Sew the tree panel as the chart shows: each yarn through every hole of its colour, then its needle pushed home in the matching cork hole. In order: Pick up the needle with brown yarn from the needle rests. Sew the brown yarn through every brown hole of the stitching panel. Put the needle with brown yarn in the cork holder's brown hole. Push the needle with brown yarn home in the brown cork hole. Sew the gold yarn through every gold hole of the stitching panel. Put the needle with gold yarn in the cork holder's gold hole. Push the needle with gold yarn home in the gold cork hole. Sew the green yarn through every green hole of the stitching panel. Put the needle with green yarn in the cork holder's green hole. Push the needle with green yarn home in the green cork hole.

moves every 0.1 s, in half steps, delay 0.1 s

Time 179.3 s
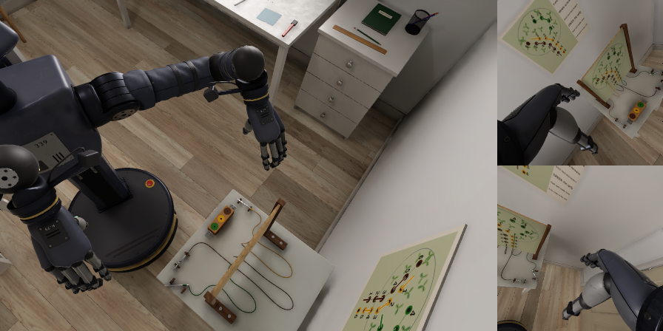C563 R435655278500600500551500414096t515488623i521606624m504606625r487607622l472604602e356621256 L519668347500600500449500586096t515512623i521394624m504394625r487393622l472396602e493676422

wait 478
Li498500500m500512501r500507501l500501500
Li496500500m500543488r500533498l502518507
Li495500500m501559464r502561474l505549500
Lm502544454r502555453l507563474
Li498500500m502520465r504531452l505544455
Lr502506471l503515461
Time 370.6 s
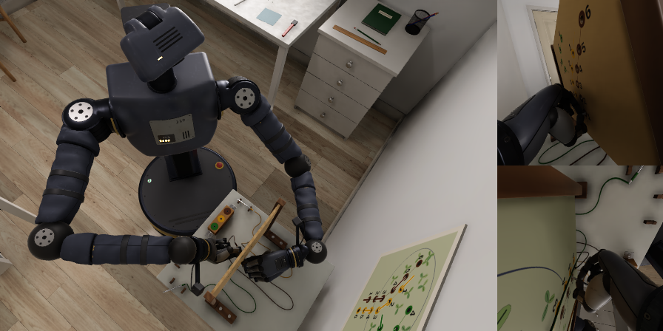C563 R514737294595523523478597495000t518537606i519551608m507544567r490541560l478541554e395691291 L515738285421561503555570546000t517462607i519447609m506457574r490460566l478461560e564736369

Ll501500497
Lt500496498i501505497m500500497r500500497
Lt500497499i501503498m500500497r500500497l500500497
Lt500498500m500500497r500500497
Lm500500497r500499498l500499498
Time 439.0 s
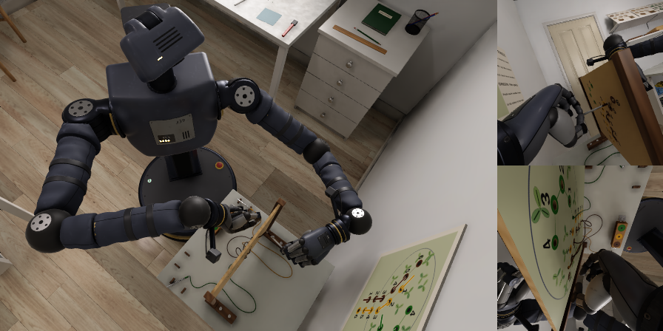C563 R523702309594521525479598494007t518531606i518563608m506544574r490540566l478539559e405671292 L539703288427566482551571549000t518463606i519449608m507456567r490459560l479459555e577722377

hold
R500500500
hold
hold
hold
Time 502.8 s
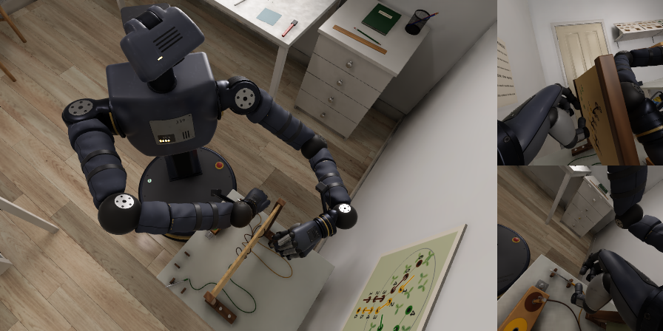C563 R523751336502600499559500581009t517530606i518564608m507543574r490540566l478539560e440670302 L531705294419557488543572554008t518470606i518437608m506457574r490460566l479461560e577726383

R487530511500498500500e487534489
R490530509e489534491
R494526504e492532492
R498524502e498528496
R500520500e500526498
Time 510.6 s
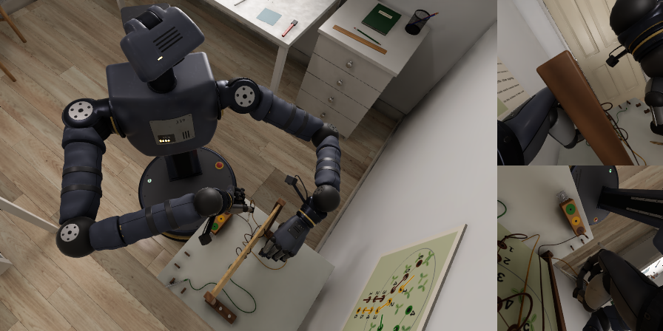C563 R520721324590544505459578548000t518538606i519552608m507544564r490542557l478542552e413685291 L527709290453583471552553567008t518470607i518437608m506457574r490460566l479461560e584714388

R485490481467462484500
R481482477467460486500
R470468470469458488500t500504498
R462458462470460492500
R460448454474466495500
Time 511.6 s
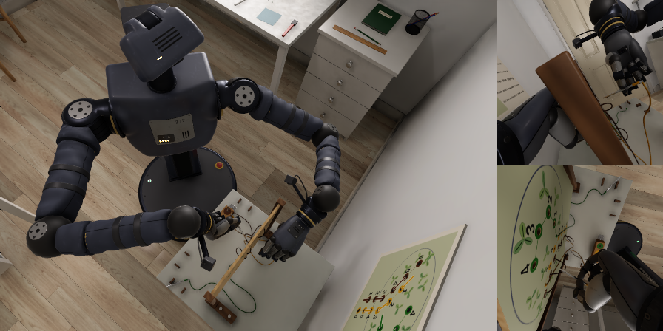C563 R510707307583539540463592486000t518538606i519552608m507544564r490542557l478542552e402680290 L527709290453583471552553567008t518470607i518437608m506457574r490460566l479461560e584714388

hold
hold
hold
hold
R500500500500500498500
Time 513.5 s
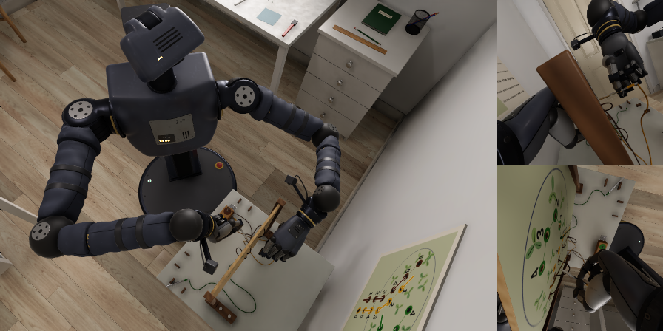C563 R511707306583539539464592486000t518538606i519552608m507544564r490542557l478542552e402680290 L527709290453583471552553567008t518470607i518437608m506457574r490460566l479461560e584714388

hold
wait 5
R502498494498496498500 L502500500500512508500
R503498490496492496500 L502500500499524516500
R507500488496494496500 L502500496499528518500
R507502488 L500500496501528518500
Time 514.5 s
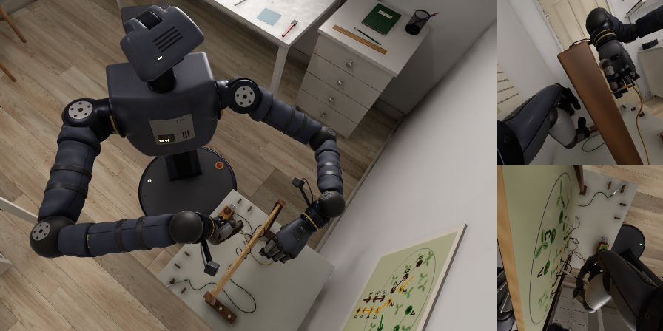C563 R511707305583538541466592483000t518538606i519552608m507544564r490542557l478542552e402681290 L527709290444579476555557561008t518470607i518437608m506457574r490460566l479461560e582717386

R507500488 L498498496501528518500
R507500488 L496500494501528520500
R511502481 L491502490501528520500
R515504475 L485500491503528518500
R515502477 L478492493505520516500
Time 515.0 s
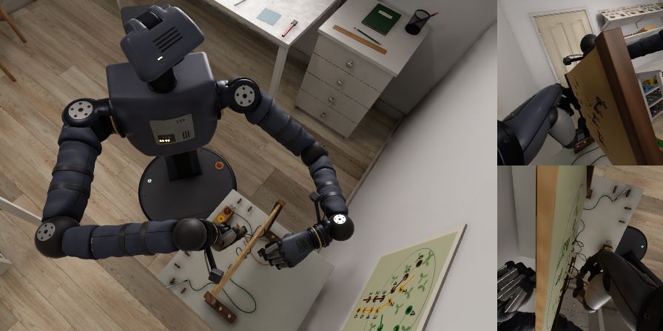C563 R514707301583538542467593482000t518538606i519552608m507544564r490542557l478542552e404681290 L526709289427568494558567546008t518470607i518437608m506457574r490460566l479461560e576723374

R511500483 L474486497507512512500
R506500492 L472498501504506506500
L474510501502502502500
L484512501
hold
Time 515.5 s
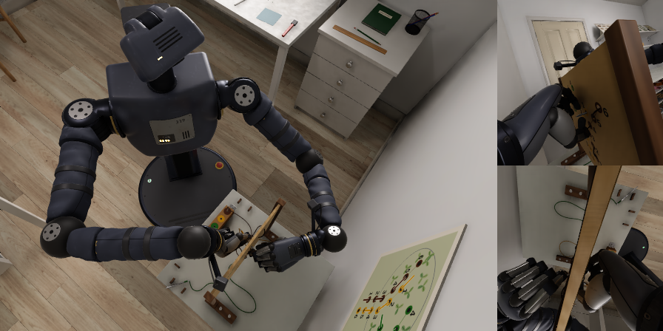C563 R516708298583538542467593482000t518538606i519552608m507544564r490542557l478542552e407682291 L519708289422562502557570544008t518470607i518437608m506457574r490460566l479461560e571725368

hold
hold
R500498500
hold
hold
hold
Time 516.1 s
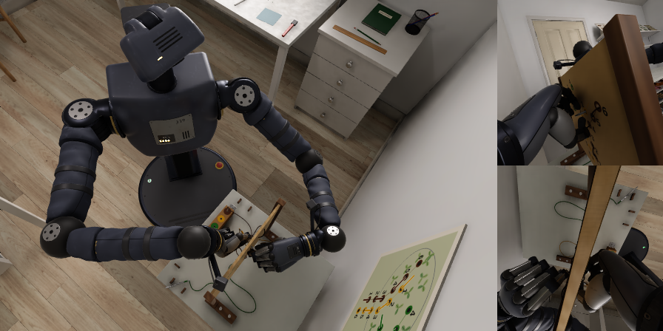C563 R516708297583538541467593482000t518538606i519552608m507544564r490542557l478542552e407681291 L519709289422562502557570544008t518470607i518437608m506457574r490460566l479461560e571725368

hold
hold
hold
hold
hold
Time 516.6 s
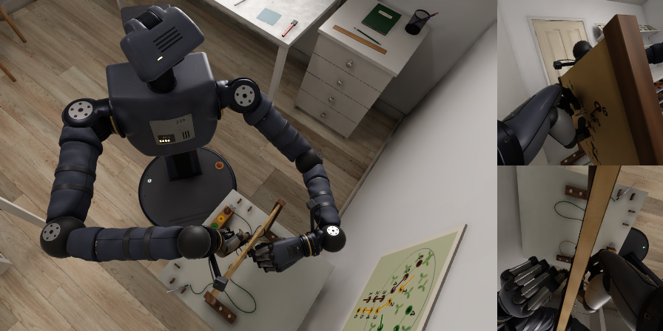C563 R516708297583538541467593482000t518538606i519552608m507544564r490542557l478542552e407681291 L519709289422562502557570544008t518470607i518437608m506457574r490460566l479461560e571725368

hold
hold
hold
Lt500499500i500501500
L496498500t499495500i500505500
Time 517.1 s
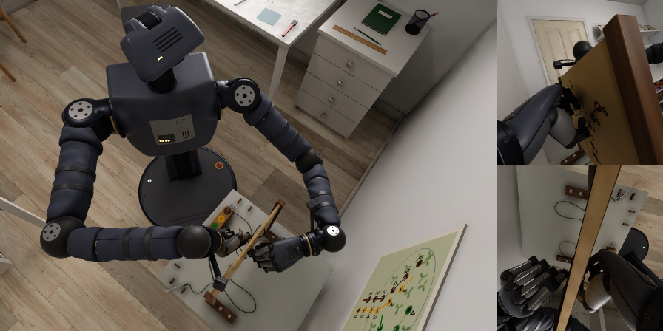C563 R516708297583538541467593482000t518538606i519552608m507544564r490542557l478542552e407681291 L519709289422562502557570544008t518470607i518437608m506457574r490460566l479461560e571725368

hold
L496498500i501505500
Rt499504498 Lt500498500i501505500
Li500505500
L500500500t500498500i500505500
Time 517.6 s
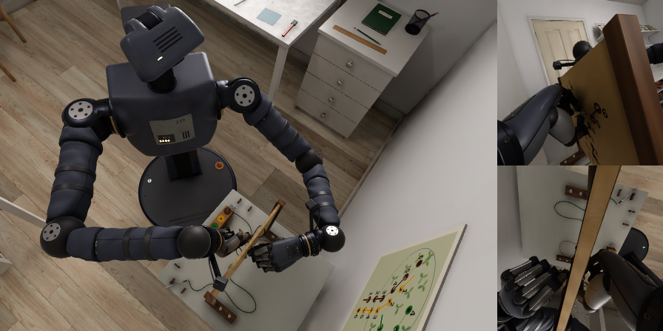C563 R516708297583538541467593482000t518538606i519552608m507544564r490542557l478542552e407681291 L518708289422562502557570544000t517465607i519443608m506457574r490460566l479461560e571725368

Lt500498500i500505500
Lt500497500
Lt500501499i500501499
Lt501498498i501503497m500500499r500499499l500500499
Lt501497497i501504497m500500497r500500497l500500497
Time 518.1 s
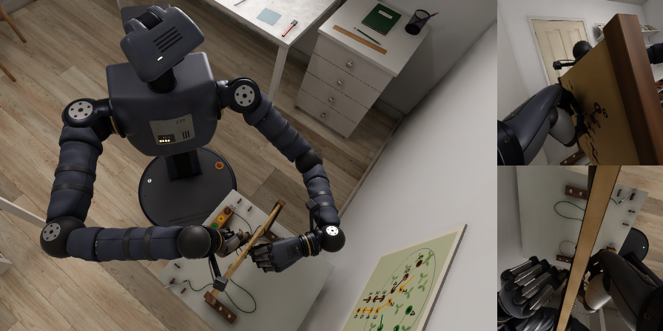C563 R516708297583538541467593482000t518538606i519552608m507544564r490542557l478542552e407681291 L518708289422562502557570544000t517463607i519447609m506457574r490460566l479461560e571725368

hold
Lm500500497r500500497
Lt500497499m500500497r500500497l501499498
Lm500500497l501499498
Lm500500497r500500497l501499498
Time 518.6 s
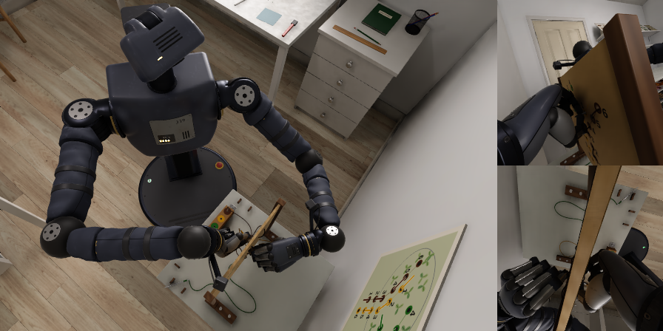C563 R516708297583538541467593482000t517538606i519552608m507544564r490542557l478542552e407681291 L518708289422562502557570544000t518463606i519448607m506456569r490460561l479460556e571725368

Lm500500497l500500498
hold
Lm500499498r500499498l500499498
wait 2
Lm500500499r499498499
Rt500503498i500497499
Rt500501499i500499499
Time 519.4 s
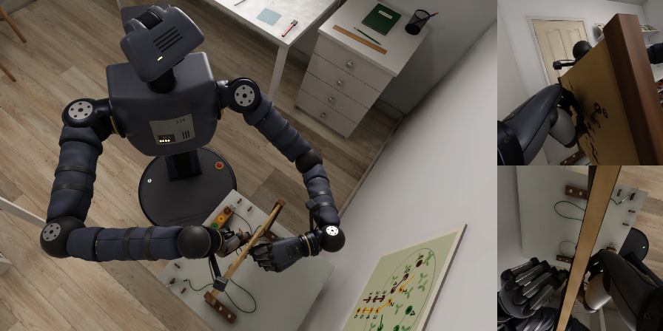C563 R516708297583538541467593482000t518539606i519552608m507544564r490542557l478542552e407681291 L518708289422562502557570544000t518463606i519448607m506455565r490459558l479459552e571725368

Rt500499500i500501500
Rt500498500i500502500
Rt500496500i500503500
Rt500495500i500505500
Rt500493500i499510500m500499504r500500502l501498502
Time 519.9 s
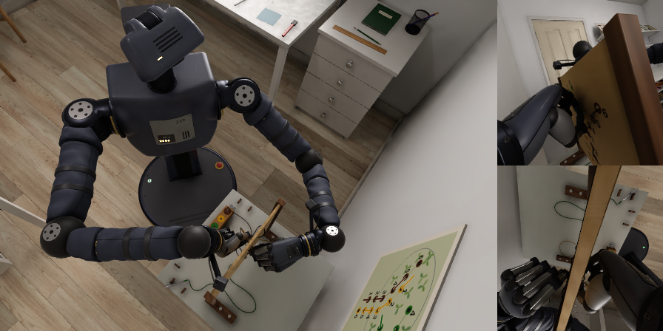C563 R516708297583538541467593482000t517536606i519554608m507544564r490542557l478542552e407681291 L518708289422562502557570544000t518463606i519448607m506456564r490458557l479459552e571725368

Rt500496501i499508500m500499507r500497504l500499503
Rm500499507r500498506l501497504
Rm499500506l500499505
Rr500500504
Rl500500503
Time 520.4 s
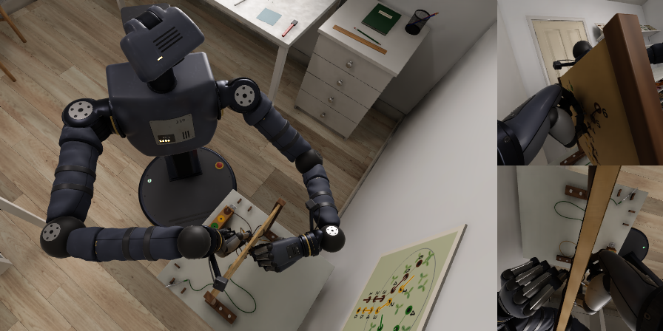C563 R516708297583538541467593482007t517531607i518563608m507543572r490540563l479539556e407681291 L518708289422562502557570544000t518462606i519448608m506456564r490458557l479459552e571725368

Rm500500501r500500502 L500500500
L508500494498496500500
L515500487498490500500e508494508
R498500498t500500499 L527500479496482498500
R494498498 L537500472494476498500
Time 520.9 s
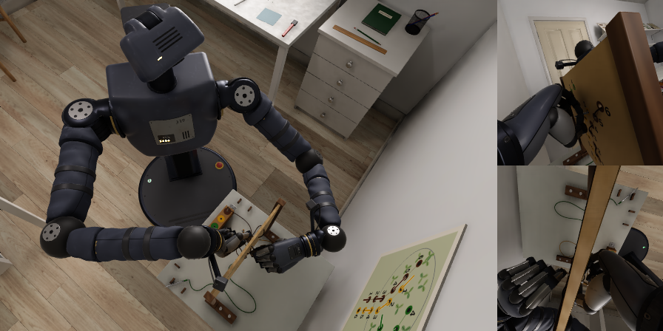C563 R516708297583538541467593482007t517531607i518563608m506543574r490540566l479539559e407681291 L520708287422562499555570545000t518462606i519448608m506456564r490458557l479459552e572725369

R484496493502500498500 L544500468496476498500
R471496485502502494500 L548500465496480498500
R465510480503510486500 L544502466496482496500i500502499
R465526480507516478500 L534506466498486496500t500498499m500500502r500501501l500501501
R477530487509516478500 L508518468498492498500r500501502l500501502
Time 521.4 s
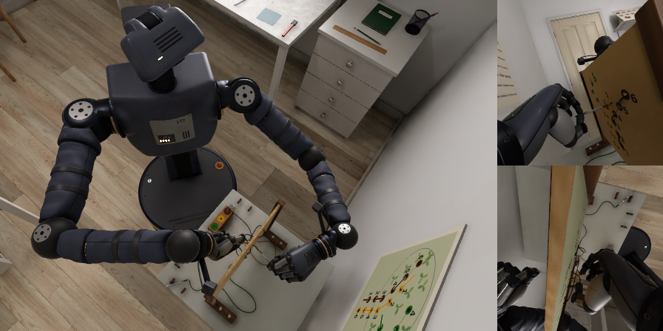C563 R511708294586533539471594484007t517531606i518563608m506543574r490540566l479539559e400684290 L531709278425564482547571552000t518462606i519448608m506456564r490458557l479459552e573724370

R492524494505512482500 L478530471m500500503
R506516500503506490500 L467528486500504500500r500500502
R516508505502502496500 L470516500502506502500
R514502505 L480506505502504502500
L492500504500502500500
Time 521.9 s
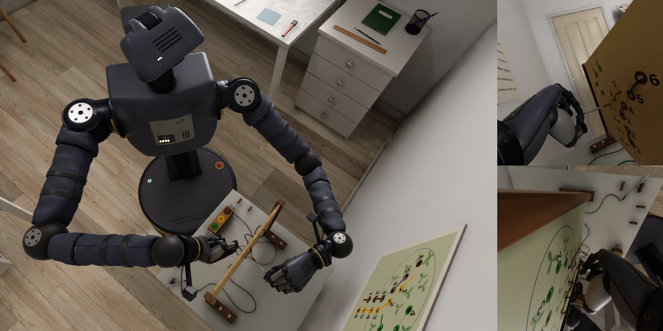C563 R510713293593519532483598491007t517531606i518563608m506543574r490540566l479539559e392693291 L528714272425564481547571553000t518462606i519448608m506456567r490459560l478460554e570726366

hold
L500498500
L500500500
hold
hold
hold
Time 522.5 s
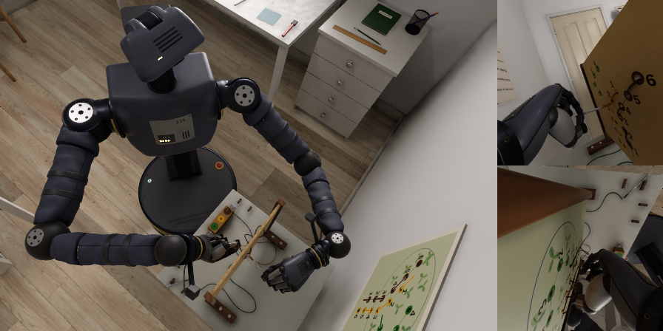C563 R511713293593519532483598491007t517531606i518563608m506543574r490540566l479539559e393693291 L527714273425564481548571552000t518462606i519448608m506456567r490459560l478460554e570726366

hold
Li500503499
Lr500500499
Lm500500499
Lt500497499i501503498
Ll501500499
hold
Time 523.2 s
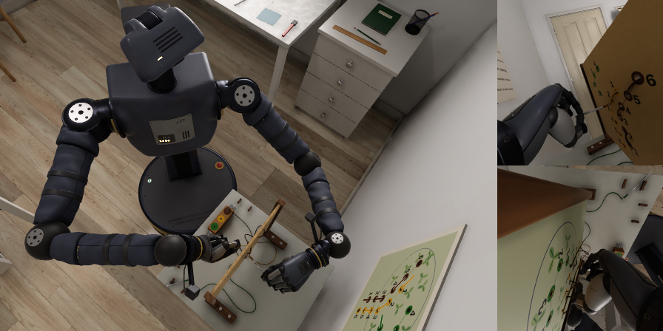C563 R511713293593519532483598491007t517531606i518563608m506543574r490540566l479539559e393692291 L527714273425564481548571552000t518463606i519449608m506456567r490459559l478460554e570726366

hold
hold
Lt500498499
Lm500500501r500500501l500500501
hold
hold
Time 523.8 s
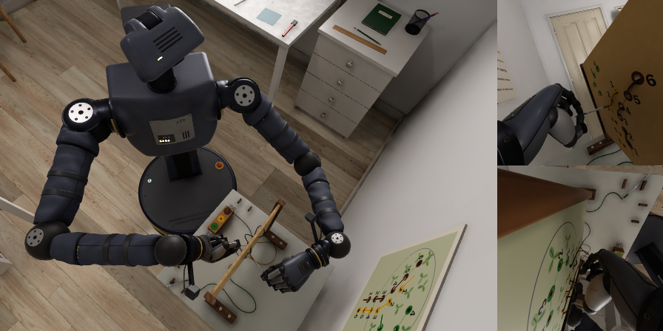C563 R511713293593519532483598491007t517531606i518563608m506543574r490540566l479539559e393693291 L527714273425564481548571552000t518463606i520449608m506456567r490459560l479460554e570726366

hold
hold
hold
hold
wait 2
L496500498502498502500
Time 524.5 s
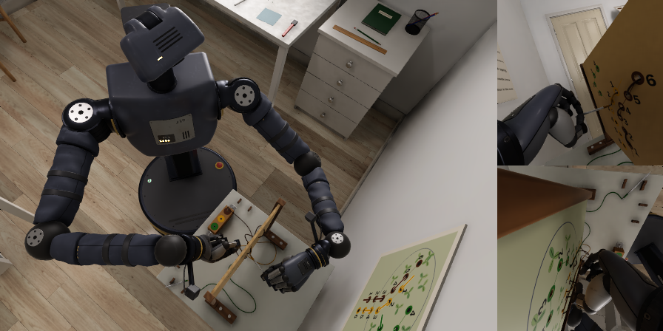C563 R511713293593519532483598491007t517531606i518563608m506543574r490540566l479539559e393693291 L527714273425564481548571552000t518463606i520449608m506456567r490459560l478460554e570726366

L492500496504496504500
L490502499504496502500
L490502503502498502500
L490500505
L488498507500502500500
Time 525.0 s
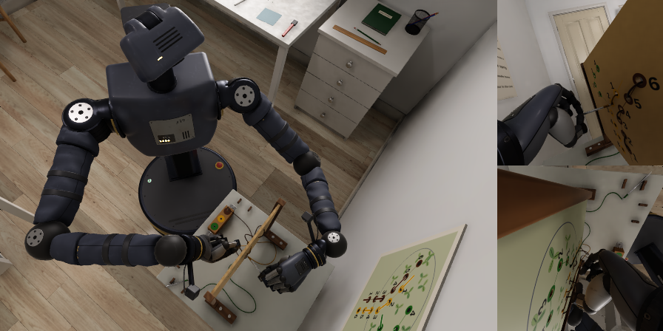C563 R511713293593519532483598491007t517531606i518563608m506543574r490540566l479539559e393693291 L525715273424563481545570555000t518463606i520449608m506456567r490459560l478460554e569727367

L488500509502504500500e504496502
L490500509502504502500e504496502
L494500504
hold
L498500500
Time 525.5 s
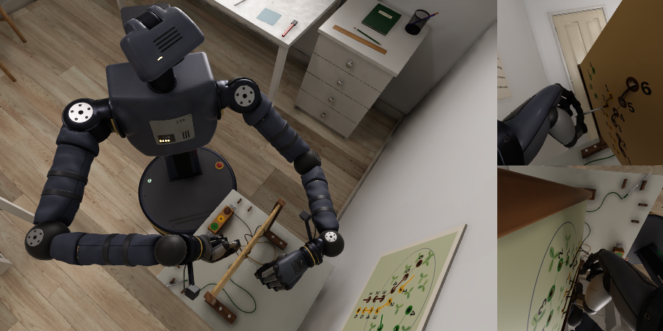C563 R511713293593519532483598491007t517531606i518563608m506543574r490540566l479539559e393692291 L522715274423562483545570555000t518463606i520449608m506456567r490459560l478460554e570727368

hold
hold
hold
hold
hold
hold
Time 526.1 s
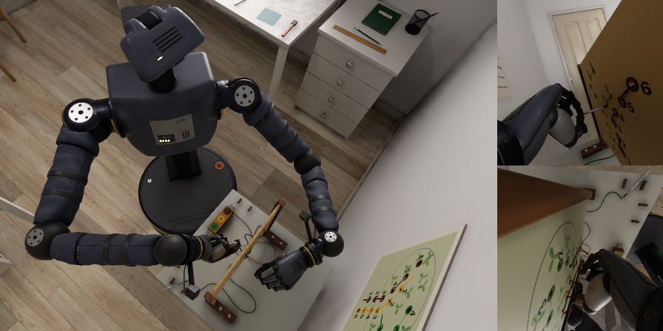C563 R511713293593519532483598491007t517531606i518563608m506543574r490540566l479539559e393692291 L522714274423562484545570555000t518463606i520449608m506456567r490459560l478460554e570727368

hold
hold
hold
hold
hold
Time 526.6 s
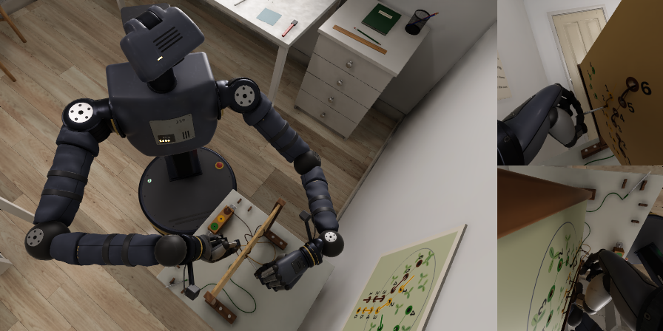C563 R511713293593519532483598491007t517531606i518563608m506543574r490540566l479539559e393692291 L522714274423562484545570555000t518463606i520449608m506456567r490459560l478460554e570727368

hold
hold
hold
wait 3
R500498502500510502500 L489500513500504500500
R500498502502516506500 L477498523502508502500
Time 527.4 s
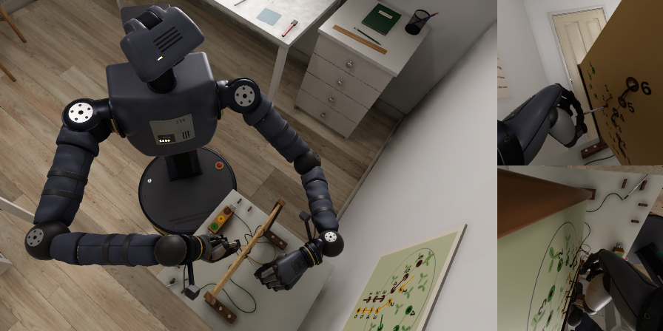C563 R511713293593519532483598492007t517531606i518563608m506543574r490540566l479539559e393692291 L522714275423562484546570555000t518463606i520449608m506456567r490459560l478460554e570727368

R500498502502512504500 L471498528504510502500
L473498525504510502500
L483500515
hold
hold
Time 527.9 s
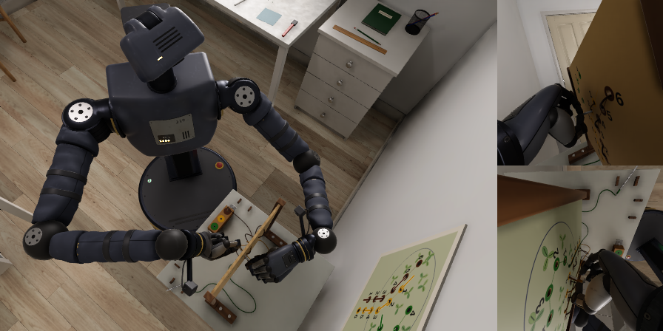C563 R511713293595521525480598494007t517531606i518563608m506543574r490540566l479539559e393691291 L516714280422562491549570553000t518463606i520449608m506456567r490459560l478460554e570728369

hold
hold
hold
hold
hold
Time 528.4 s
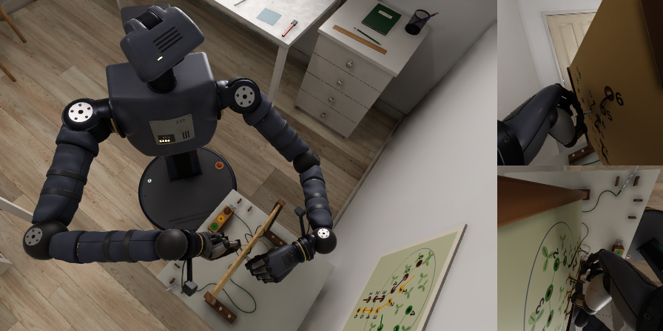C563 R511713293595521525480598494007t517531606i518563608m506543574r490540566l479539559e393691291 L516714280422562491548570553000t518463606i520449608m506456567r490459560l478460554e570728369

hold
hold
hold
hold
hold
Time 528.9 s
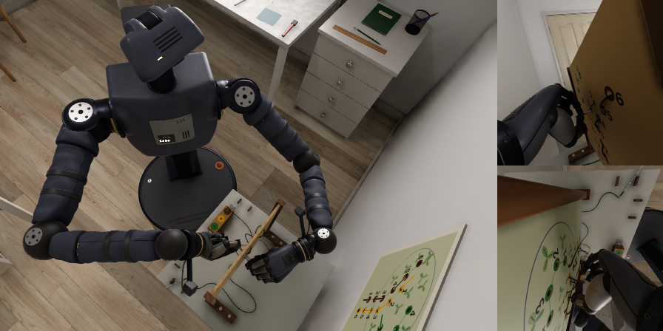C563 R511713293595521525480598494007t517531606i518563608m506543574r490540566l479539559e393691291 L516714280422562491548570553000t518463606i520449608m506456567r490459560l478460554e570728369

hold
hold
hold
hold
hold
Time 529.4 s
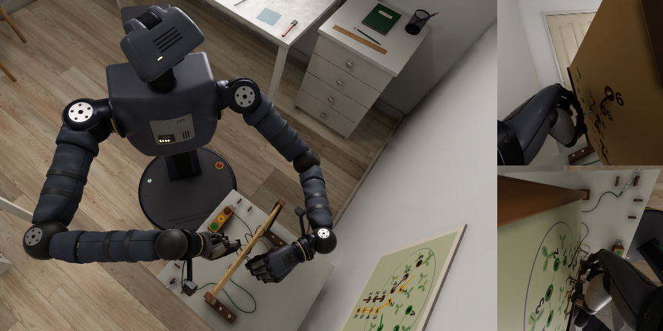C563 R511713293595521525480598494007t517531606i518563608m506543574r490540566l479539559e393691291 L516714280422562491548570553000t518463606i520449608m506456567r490459560l478460554e570728369

hold
hold
R502502502t500505500i500495499
R504504504
Ri500495500
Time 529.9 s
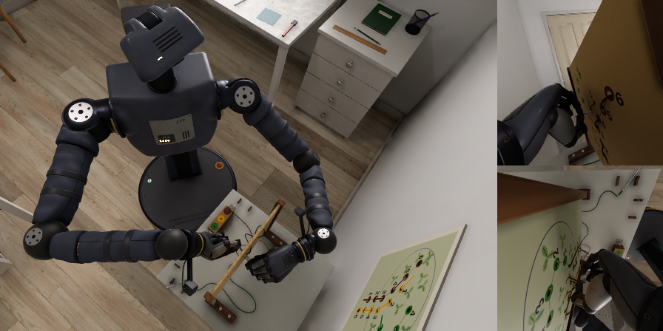C563 R511713293595521525480598494004t517533606i518561608m506543574r490540566l479539559e393691291 L516714280422562491548570553000t518463606i520449608m506456567r490459560l478460554e570728369

Ri501495500
Ri501495500
Rt500501500i501495500
Rt500502500i500495500
Rt500503500i500495499
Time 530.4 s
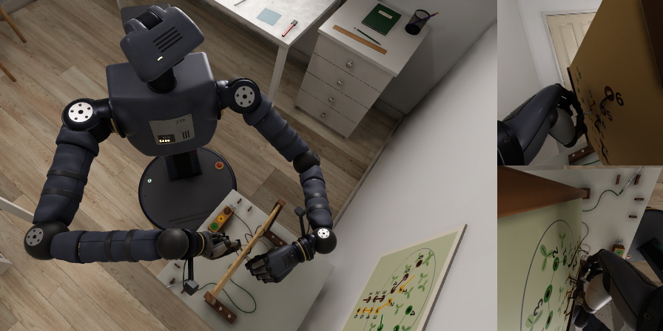C563 R511713294595521525480598494000t517536606i519554608m506543574r490540566l479539559e393691291 L516714280422562491548570553000t518463606i520449608m506456567r490459560l478460554e570728369

Rt500503500i500495499
Rt500500499i500498499
Rt501503498i501495497m500500498r500500498l500501498
Rt500504498m500500497r500500497l501500497
Rm500500497l501500497
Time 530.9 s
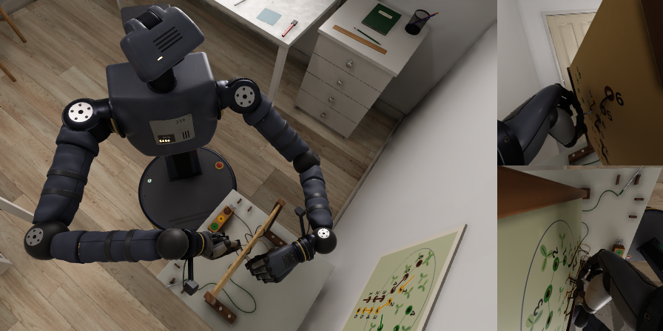C563 R511713293595521525480598494000t518537606i519551608m506543573r490540565l478539558e393691291 L516714280422562491548570553000t518463606i520449608m506456567r490459560l478460554e570728369

Rm500500497r500500497l501501498
Rm500500497r500500497l500500498
Rm500500497l500500498
Rm500500497r500500497l500500498
hold
Rm500501498r499501498l500501498
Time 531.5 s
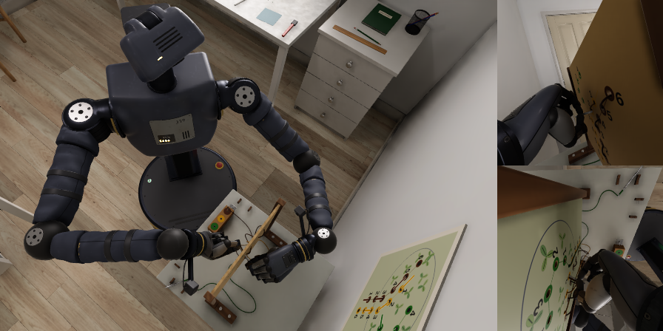C563 R511713293595521525480598494000t517537606i519551608m506543567r491540560l479540554e393691291 L516714280422562491548570553000t518463606i520449608m506456567r490459560l478460554e570728369

hold
hold
Rm500500499r500502499l500501499
Lt501498500i500502499
Lt500499500i500501500
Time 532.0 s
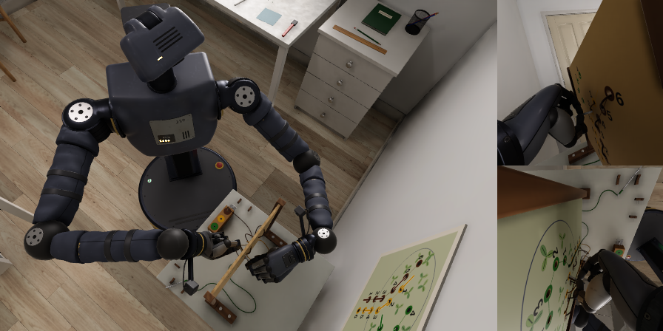C563 R511713293595521525480598494000t517537606i519551608m506544565r490541558l478541552e393691291 L516714280422562491548570553000t518463606i520449608m506456567r490459560l478460554e570728369

Lt500501500i500499500
Lt500503500i500498500
Lt500504500i500496500
Lt500505500i500495500
Lt500506500i499490500m500501503r500500502l500500502
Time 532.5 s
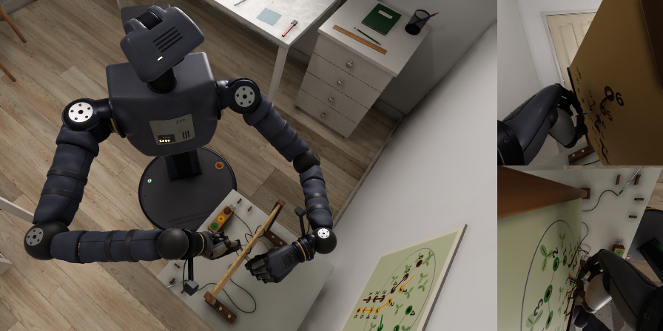C563 R511713293595521525480598494000t517537606i519551608m506544565r490543557l478541552e393691291 L516714280422562491548570553000t518465606i519447608m506456567r490459560l478460554e570728369

Lt500503500m500501505r500501504l501502503
Lm500500505r500501505
Lm500500504r500501503l501501503
Li499500499r500500502
hold
